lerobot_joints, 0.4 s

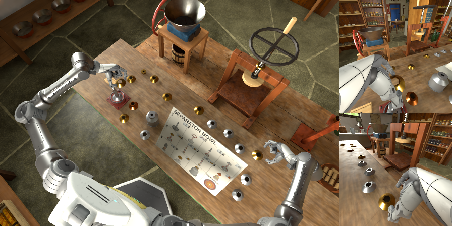R joints 46 76 -43 61 128 -68 -27, 634 -551 50, -19 46 -87, 93 36 -1, 38, tips 13 13 128, 16 88 128, 7 47 80, -11 44 71. L joints 37 72 -18 109 97 -67 28, 621 322 181, -18 -47 -86, -95 33 1, 31, tips 14 -18 125, 17 -82 124, 7 -48 68, -11 -47 60. Torso joints 624. Base. Camera 173 -191 1155, 37 18 -91, 43 -90 0
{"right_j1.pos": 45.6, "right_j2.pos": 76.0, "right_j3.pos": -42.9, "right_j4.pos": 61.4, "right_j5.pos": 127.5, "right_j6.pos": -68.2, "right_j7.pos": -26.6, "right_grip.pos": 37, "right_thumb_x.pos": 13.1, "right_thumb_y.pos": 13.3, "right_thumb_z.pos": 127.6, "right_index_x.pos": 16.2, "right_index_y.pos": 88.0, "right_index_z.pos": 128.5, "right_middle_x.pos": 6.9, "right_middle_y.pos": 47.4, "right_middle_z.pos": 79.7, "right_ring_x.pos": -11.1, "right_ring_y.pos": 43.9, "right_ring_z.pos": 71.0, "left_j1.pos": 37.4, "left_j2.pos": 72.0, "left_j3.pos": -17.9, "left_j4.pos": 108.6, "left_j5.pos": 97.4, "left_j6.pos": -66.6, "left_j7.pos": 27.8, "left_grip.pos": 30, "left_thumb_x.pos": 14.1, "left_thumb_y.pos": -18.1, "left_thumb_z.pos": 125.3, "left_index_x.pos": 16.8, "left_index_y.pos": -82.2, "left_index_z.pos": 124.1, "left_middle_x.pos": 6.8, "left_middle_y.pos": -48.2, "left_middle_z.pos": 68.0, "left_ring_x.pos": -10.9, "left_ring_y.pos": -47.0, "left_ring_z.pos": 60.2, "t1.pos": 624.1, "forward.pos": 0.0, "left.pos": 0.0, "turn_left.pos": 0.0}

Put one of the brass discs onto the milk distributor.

{"right_j1.pos": 45.6, "right_j2.pos": 75.8, "right_j3.pos": -43.0, "right_j4.pos": 61.3, "right_j5.pos": 127.4, "right_j6.pos": -68.2, "right_j7.pos": -26.7, "right_grip.pos": 37, "right_thumb_x.pos": 12.9, "right_thumb_y.pos": 13.3, "right_thumb_z.pos": 127.6, "right_index_x.pos": 16.2, "right_index_y.pos": 88.0, "right_index_z.pos": 128.5, "right_middle_x.pos": 6.9, "right_middle_y.pos": 47.3, "right_middle_z.pos": 79.0, "right_ring_x.pos": -11.1, "right_ring_y.pos": 43.9, "right_ring_z.pos": 70.2, "left_j1.pos": 30.8, "left_j2.pos": 77.2, "left_j3.pos": -12.1, "left_j4.pos": 104.5, "left_j5.pos": 104.3, "left_j6.pos": -67.7, "left_j7.pos": 19.3, "left_grip.pos": 15, "left_thumb_x.pos": 17.0, "left_thumb_y.pos": -46.1, "left_thumb_z.pos": 116.9, "left_index_x.pos": 20.8, "left_index_y.pos": -56.0, "left_index_z.pos": 113.6, "left_middle_x.pos": 6.8, "left_middle_y.pos": -47.8, "left_middle_z.pos": 68.4, "left_ring_x.pos": -10.9, "left_ring_y.pos": -46.4, "left_ring_z.pos": 60.4, "t1.pos": 624.5, "forward.pos": 0.0, "left.pos": 0.0, "turn_left.pos": 0.0}
